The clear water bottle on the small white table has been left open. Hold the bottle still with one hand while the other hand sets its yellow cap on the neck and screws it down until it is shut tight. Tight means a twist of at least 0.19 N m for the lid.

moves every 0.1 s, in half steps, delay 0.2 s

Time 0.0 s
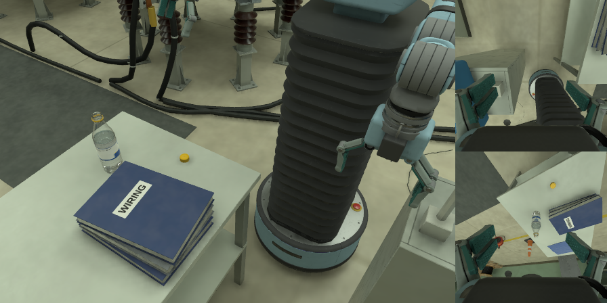C543 R461601483462591482551505414120e479535551 L563617356500600500416500554120e595576405

hold
R498500498498502500500
R493500493492510499500
R482500484478524497500
R467498472464540496500
R452500464451556492500
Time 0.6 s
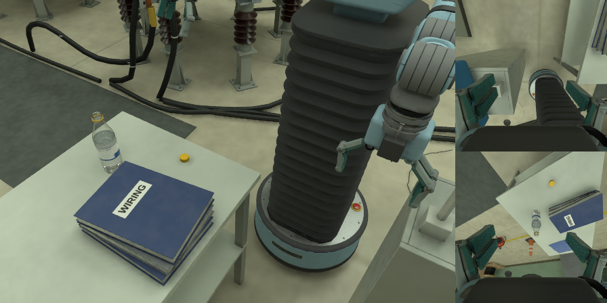C543 R459601481461590479544498410120e478538552 L563617356500600500416500554120e595575405

R441500458439570488500
R433502455428582483500
R427506459420590476500
R422512460413598469500 L502500500
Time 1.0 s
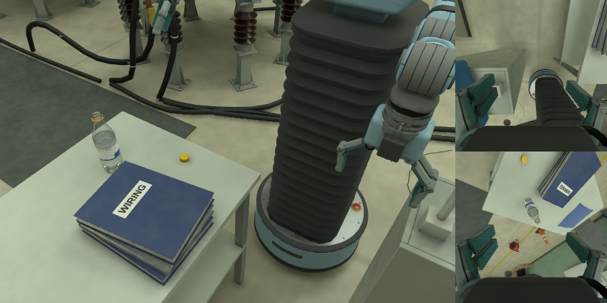C543 R447602473455582463496457410120e477551554 L563617356500600500416500554120e595575405

R424522464410600465500
R427534469406602460500
R437544474410596459500
R449552476415590455500
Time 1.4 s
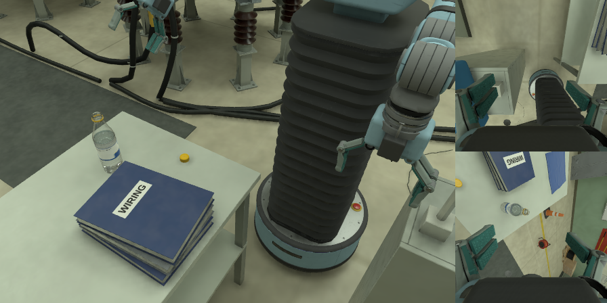C543 R431606466445568451434429476120e480577551 L563617356500600500416500554120e595576405

R464556477421582458500
R477560477427574459500
R487558476438564464500
R497552477449552470500
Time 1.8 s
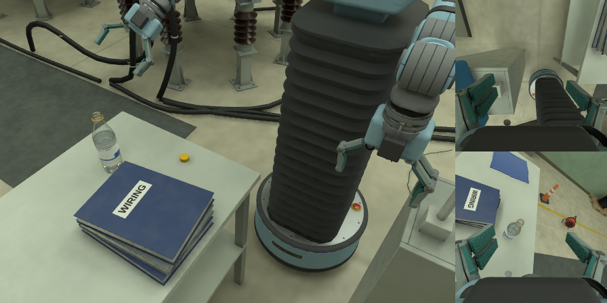C543 R423618461436559451425464555120e486596542 L563617356500600500416500554120e595576405

R502540480461538475500
R504528486474526483500
R503514492487514492500
R502506498
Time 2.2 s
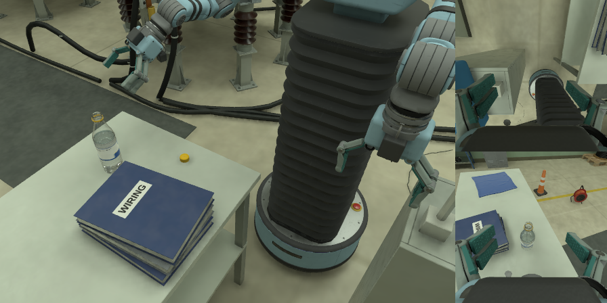C543 R422627457433558453442498581120e492605534 L563617356500600500416500554120e595576405

hold
R500500500500500500500
hold
R502500500 L500502500
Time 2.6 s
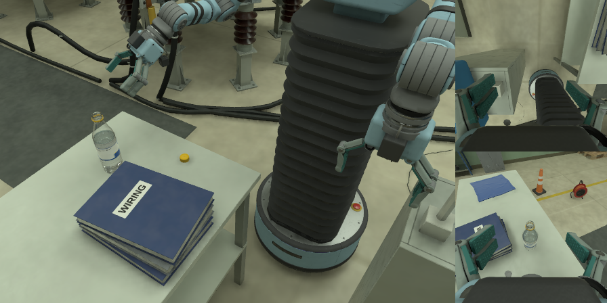C543 R422628456432557454443500582120e493606533 L563617356500600500416500554120e595576405

R502510500e500510502 L500510500e500510500
R500524500e500524502 L500524500e500524500
R500538500e500538500 L500538500e500540500
R500550500e502546500 L500550500e500548500
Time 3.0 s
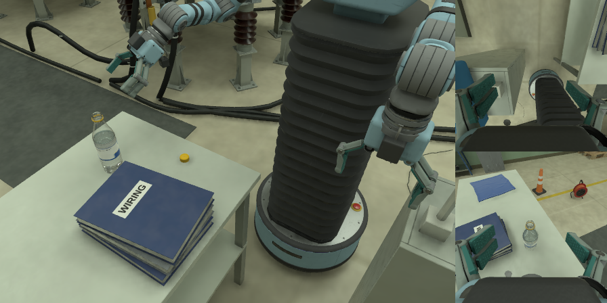C543 R422630456432557454443500582120e493608533 L563620356500600500416500554120e595578405

R500552500e502548500 L500552500e500548500
R500548500e502546500 L500548500e500546500
R500544500e500544500 L500544500e500546500
R500542500e500544500 L500542500e500544500
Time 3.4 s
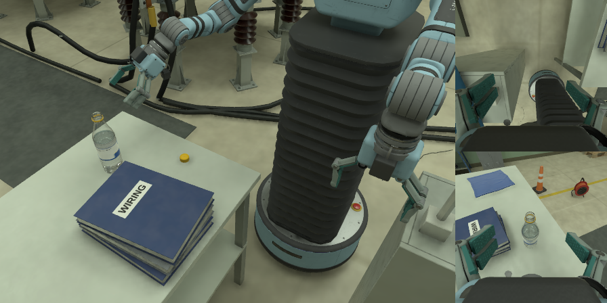C543 R422641456432558454443500582120e493618533 L563630356500600500416500554120e595588405

R500540500e500542502 L500540500e500542500
R500540500e500542502 L500540500e500542500
R500540500e500542502 L502540500e500544500
R500542500e500542500 L502542500e500544500
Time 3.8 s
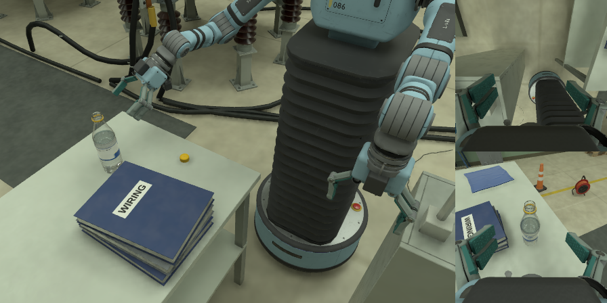C543 R422650456432557454443500582120e493627533 L563639356500600500416500554120e595597405

R502534500e498538502 L500536500e500538500
R502526500e496534501 L500526500e498532498
hold
hold
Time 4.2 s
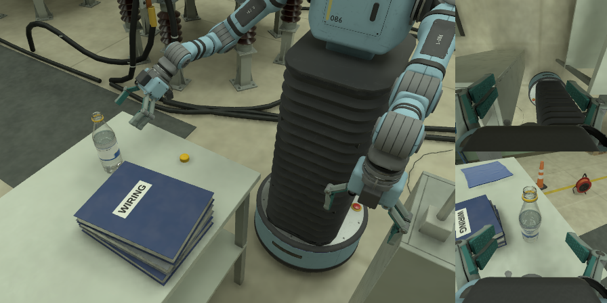C543 R423657456432557454444500583120e493636533 L563647356500600500416500554120e595605405

hold
hold
hold
R494506497 L500502500
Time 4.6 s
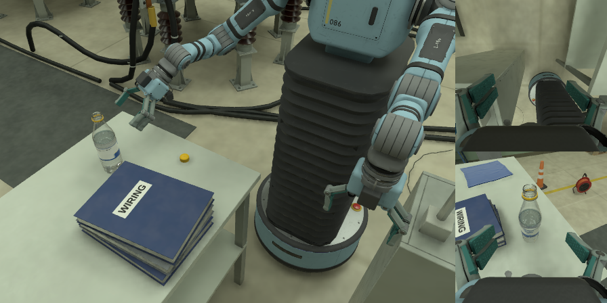C543 R422657456432557454444500583120e493636533 L563647356500600500416500554120e595605405

R489512493500500500497
R478520485
R468526478500500500493
R461534471
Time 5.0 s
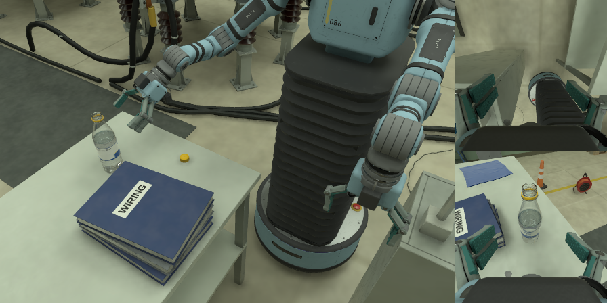C543 R420660455433558454443500582117e493637530 L563647356500600500416500554120e595605405

R458538467500500500489
R458538467
R461534471500500502485
R470526478
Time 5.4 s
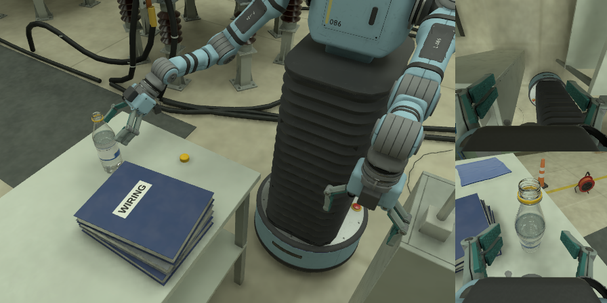C543 R411667448433558454443500582102e492637517 L563647356500600500416500554120e595605405

R480518485500502500492
R487512490
R493508495500500500464
hold
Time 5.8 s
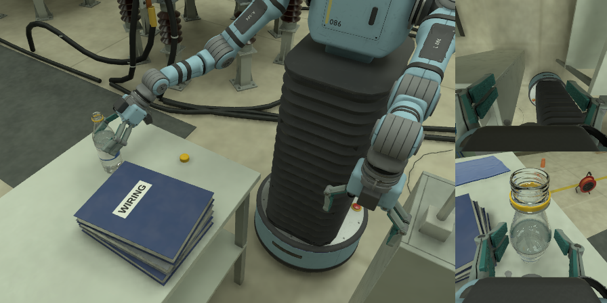C543 R405672444433558454443500582086e491634508 L563647356500600500416500554120e595605405

hold
hold
hold
R500494500
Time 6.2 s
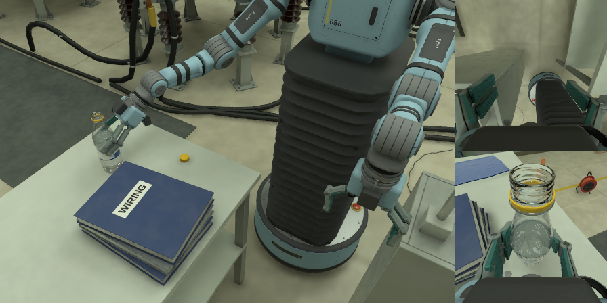C543 R405672444433558453443500582062e491634508 L563647356500600500416500554120e595605405

R502488500
R514480498500496502500
R533474494500490502500
R560474489498482500500
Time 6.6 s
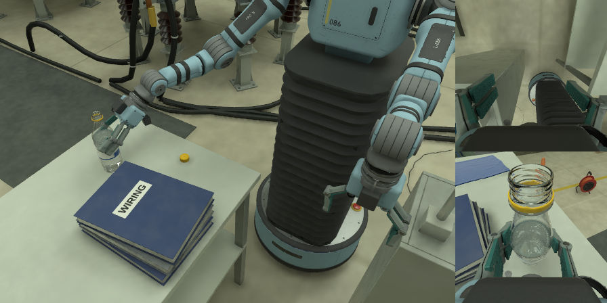C543 R406671444433558453442500582062e491635509 L563647356500600500416500554120e595605405

R582474486498474500500
R599480480498468500500
R610486475500466500500
R612490474500464500500
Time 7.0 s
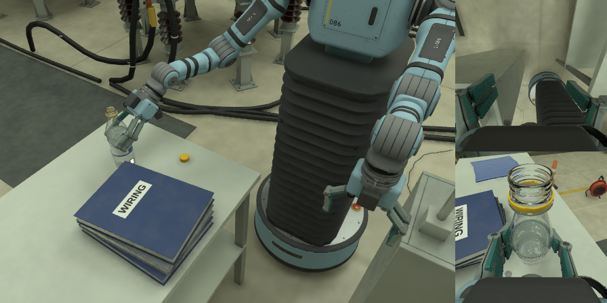C543 R422666441441558443430500572062e495639519 L563647356500600500416500554120e595605405

R614492472498462500500 L500502502500500502500
R615490468498462500500 L489508507497506508500
R617490466498464498500 L476518513494512515500
R613488464498464498500 L457534523490522529500
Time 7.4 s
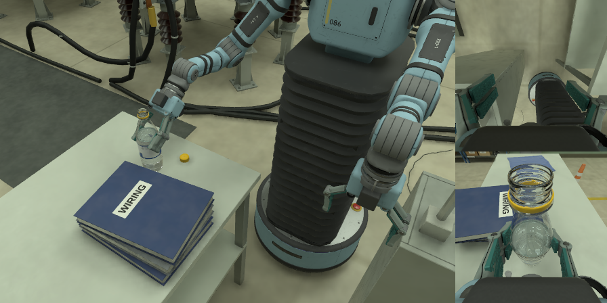C543 R446664436457557430415499552062e501644526 L562648356498600500417499555120e595607405

R614486460498460498500 L440550533487530543500
R610486455498460500500 L426560543479536554500
R609486449498462500500 L417566552474540561500
R604488442498462498500 L414566556472542565500
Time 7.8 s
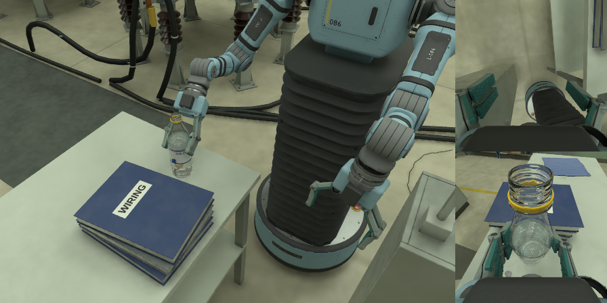C543 R469662428476558422404499529062e509649523 L550657363471595493432484572120e598625413

R598492438500462498500 L416562556470540567500
R597500429498462500500 L418560560469538571500
R592506427498464500500 L421556565469534571500
R586512424498466498500 L423556567470530567500
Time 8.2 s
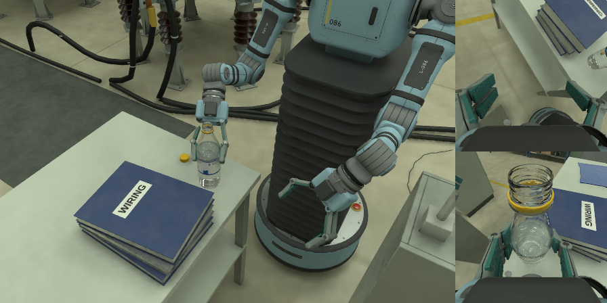C543 R489662415497558418400499503062e519652509 L532670375429570490467478592120e606643429

R582518422500468498500 L425558567468526563500
R574522426500472498500 L436552559470518551500
R560520441500478500500 L450542548475510537500
R544512457500484500500 L466528534483504522500
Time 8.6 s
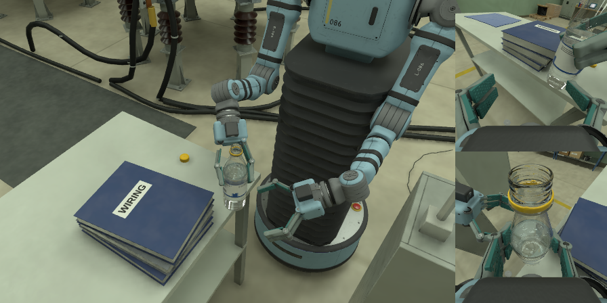C543 R506666398515558420402500481062e528650493 L516682388405532496493491599120e605646436

R529506473500490500500 L481516520489500511500
L493508509
hold
R502496500
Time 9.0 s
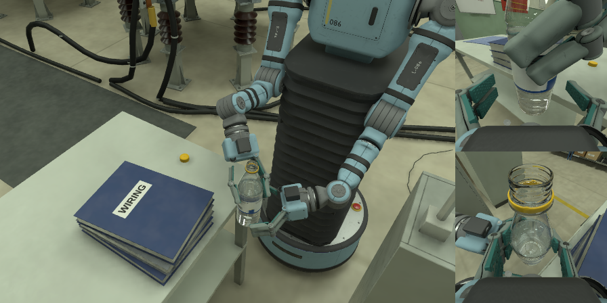C543 R513669392522558421404500473062e531648487 L511686393402520496496500600120e601644435

hold
L502500500500500500460
L502500500500500500460
L500500502500500500460
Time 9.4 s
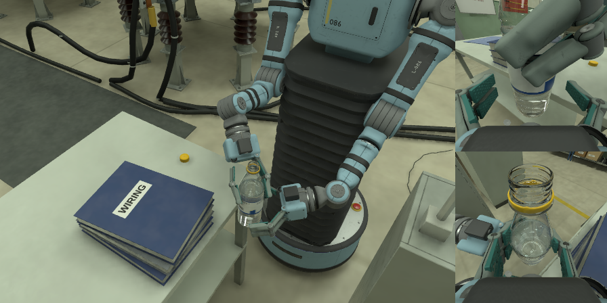C543 R513669392522558421404500473062e531648487 L511686393402521496496500600120e601644435

L500498502500500500460
R500498502 L500498500500500500460
L502500500500500500479
R500498502500500500500
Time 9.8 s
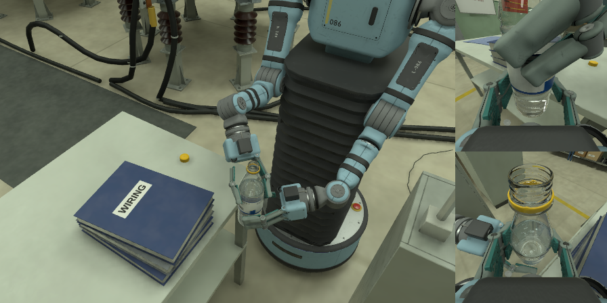C543 R513669391522557421404500473062e531648487 L511686393402521496496500600062e601644435

hold
R500498502500500500524
hold
hold
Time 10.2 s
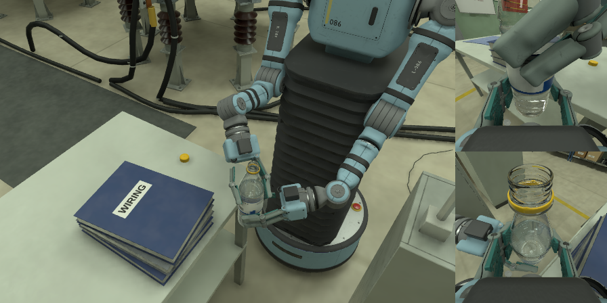C543 R513669391522557421404500473062e531648487 L511686393402521496496500600062e601644435

hold
hold
hold
R502498502
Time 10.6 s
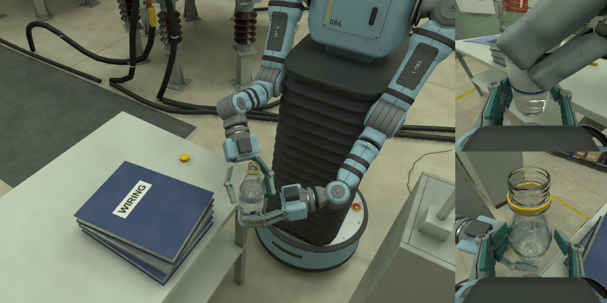C543 R513669391522557421404500473086e531648487 L511686393402521496495500600062e601644435

R499492510
R495486522500500500506
R489474539
R483466554502498502504
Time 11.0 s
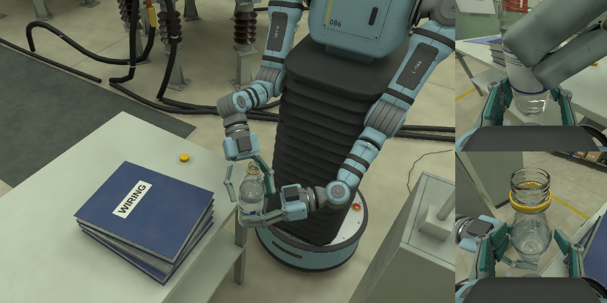C543 R512667394522557421404500473089e530649489 L511686393402521496496500600062e601644435

R469470571507494507500
R458482579515490512496
R443502586524484519500
R431520584533480526490
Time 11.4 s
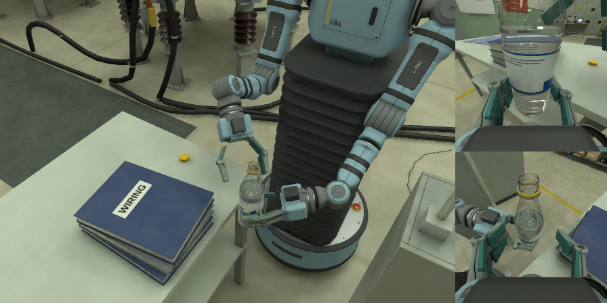C543 R506661408521562425405496470092e523651497 L511686393402521496496500600062e601644435

R423534585538476531500 L500498500
R421540585542474531495
R419540587542474531500
R414540590544474532495
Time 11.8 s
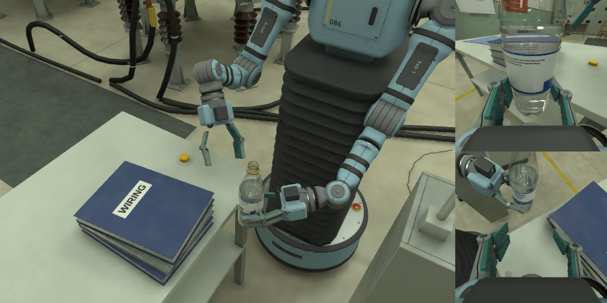C543 R491668425517582446413487453077e510647502 L511686393402521496495500600062e601644435

R414540590544474534500
R418538589544474534496
R426534579539476529500
R439528567533482524500
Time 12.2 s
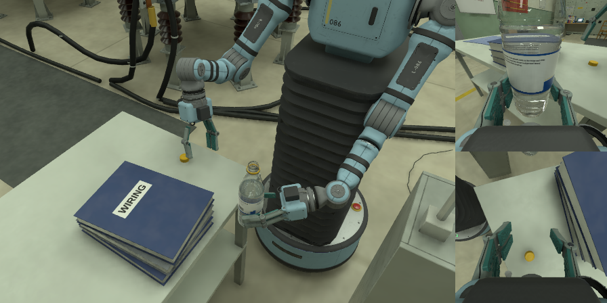C543 R473676443504597475427486433068e502643504 L511686393402521496495500600062e601644435

R455520551526488519500
R472512533516492514500
R486504516509496507500
hold
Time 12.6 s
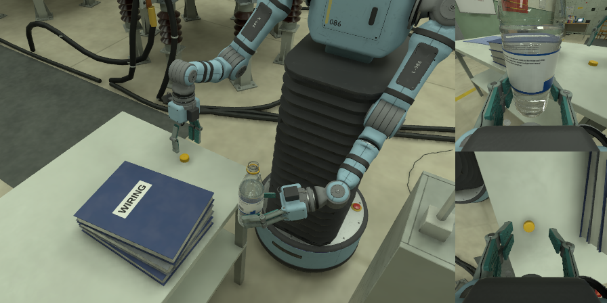C543 R463681454493599492436489424068e501642505 L511686393402521496495500600062e601644435

R500500502
hold
hold
hold
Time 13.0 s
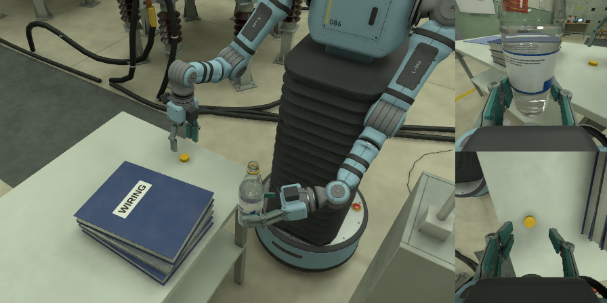C543 R463681455492599493437490423068e501642505 L511686393402521496495500600062e601644435

hold
L502496500
hold
hold
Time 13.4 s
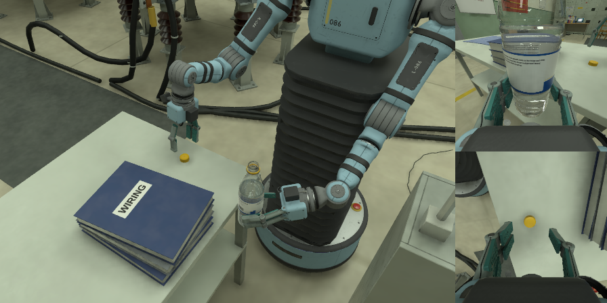C543 R463681455492599494437490423068e501642505 L511686393402521496495500600062e601644435

L500498502
hold
R500502500500500500496
R500510500502500498500
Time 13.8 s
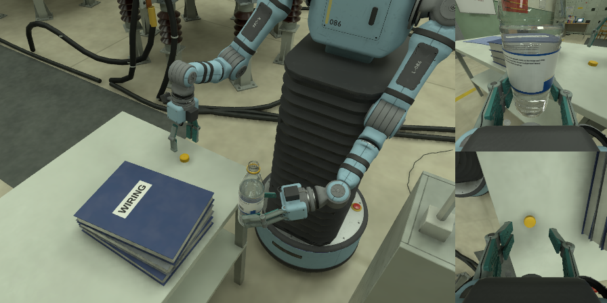C543 R463681455492599494437490423068e501642505 L511686393402521496495500600062e601644435

R498522500505500495495
R498532500507500493500
R498540500507500493495
R498544498505500493500
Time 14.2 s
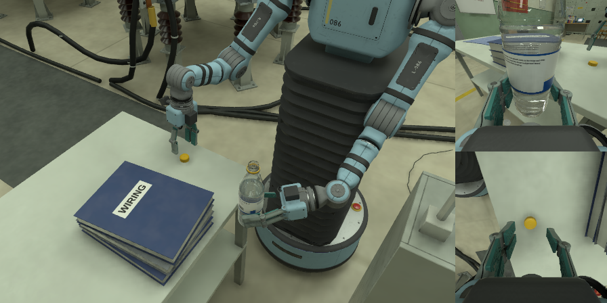C543 R462686454496600497436495423059e501641502 L511686393402521496495500600062e601644435

R498540500505500495497
R500532502
R500520500
R500514500
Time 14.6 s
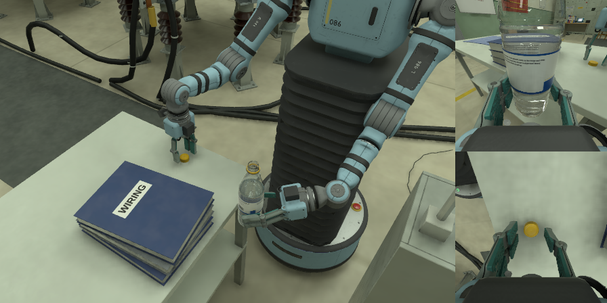C543 R462694454501600501436501423051e501640499 L511686393402521496495500600062e601644435

R500506500498500502471
hold
R502500502500500500500
hold
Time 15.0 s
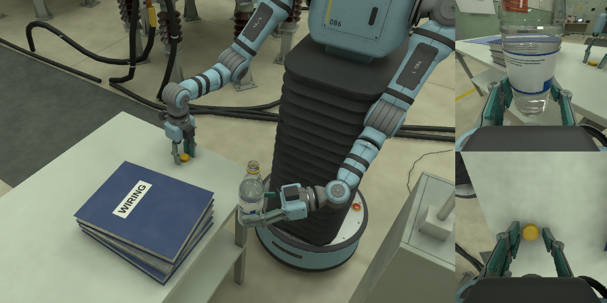C543 R462696454500600500436500423030e502641499 L511686393402521496496500600062e601644435

hold
hold
R500498500
R500490498500498500500
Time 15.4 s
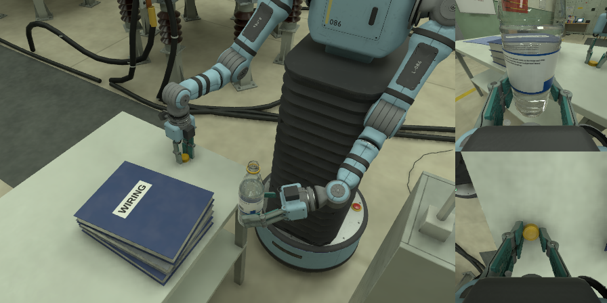C543 R462696454500600500436500423030e502641499 L511686393402521496495500600062e601644435

R503476490500494500500
R509462475500490498500
R516450456500482496500
R522440436501472494500
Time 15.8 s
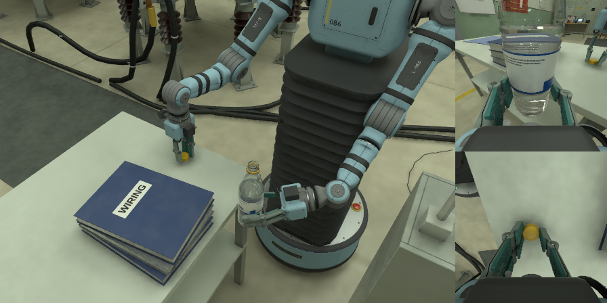C543 R462691452500600500439500420030e501640497 L511686393402521496495500600062e601644435

R528432421501464492500
R533430413499460492500
R537426412499456492500
R541426414499456494500
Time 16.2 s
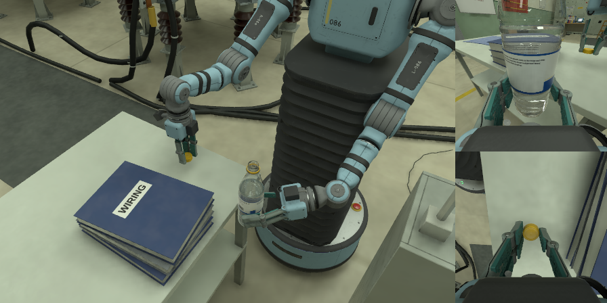C543 R468678436505600501461503408030e502631482 L511686393402521496495500600062e601644435

R544422419499456494500
R546420423499456496500
R547418427496456498500
R551414430494456501500
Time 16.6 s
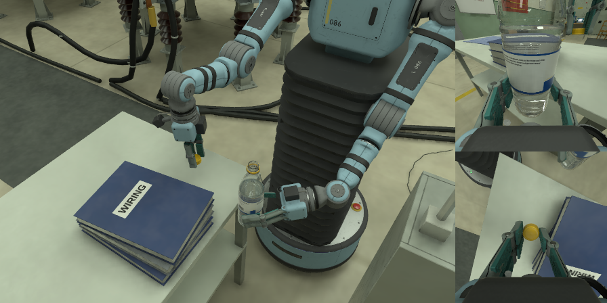C543 R477662419509599504493505400030e505614466 L511686393402521496495500600062e601644435

R554414434492456503500
R560416439492454503500
R569424444492452503500
R581436450491448505500
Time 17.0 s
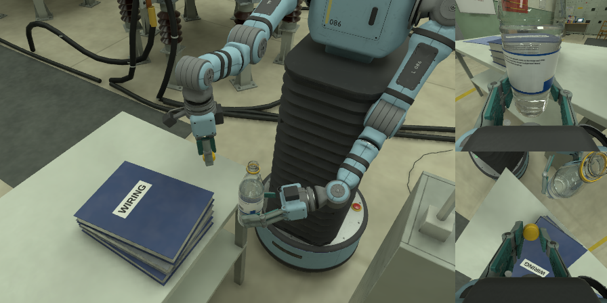C543 R488644404506600502526501403030e511598456 L511686393402521496495500600062e601644435

R584454456493446505500
R583470464497448506500
R569484476500458504500
R548494488498472502500
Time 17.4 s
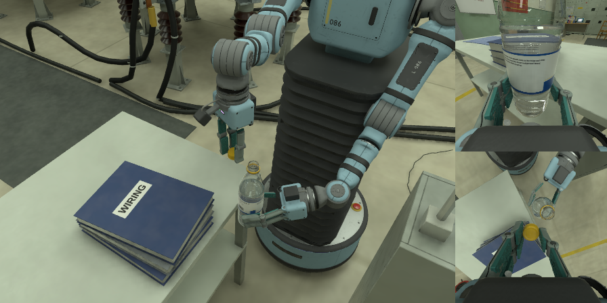C543 R505634395501600500560499420030e522591451 L511686393402521496495500600062e601644435

R527498495498484500500
R510500499
R502500500500498500500
hold
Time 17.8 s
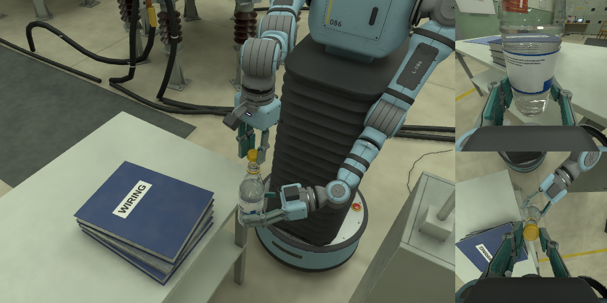C543 R512633393500600500571500430030e527591450 L511686393402521496496500600062e601644435

hold
R502504502
R502508502
R500514502502500500500
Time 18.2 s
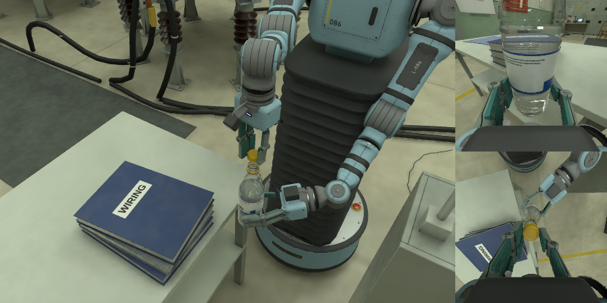C543 R512634393500600499571500430030e527592450 L511686393402521496496500600062e601644435

R500516500
R500520500
R500522500
R500520500
